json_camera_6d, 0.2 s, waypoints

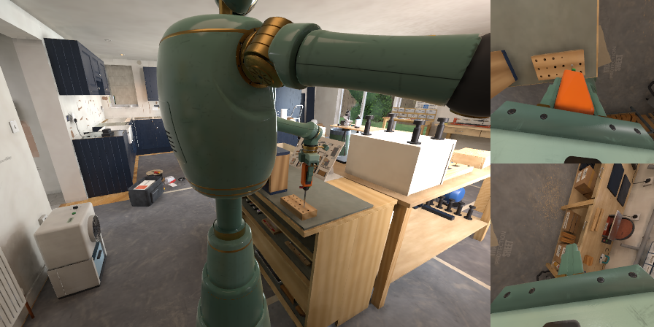R 655 -8 327, 54 84 -3, 70 -46 -55, 0. L 291 61 957, 1 95 32, 9 32 -94, 42. Base. Camera 1431, -1 -95 -32
{"right": {"position": [0.655, -0.008, 0.327], "rotation": [0.478, -0.272, 0.835, 0.696, -0.463, -0.549], "gripper": 0.000}, "left": {"position": [0.291, 0.061, 0.957], "rotation": [0.996, -0.039, 0.078, 0.087, 0.316, -0.945], "gripper": 0.042}, "base": [0.000, 0.000, 0.000]}

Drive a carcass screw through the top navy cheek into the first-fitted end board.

{"right": {"position": [0.656, -0.007, 0.327], "rotation": [0.478, -0.271, 0.836, 0.694, -0.467, -0.548], "gripper": 0.000}, "left": {"position": [0.290, 0.065, 0.959], "rotation": [0.996, -0.036, 0.080, 0.087, 0.316, -0.945], "gripper": 0.032}, "base": [0.000, 0.000, 0.000]}
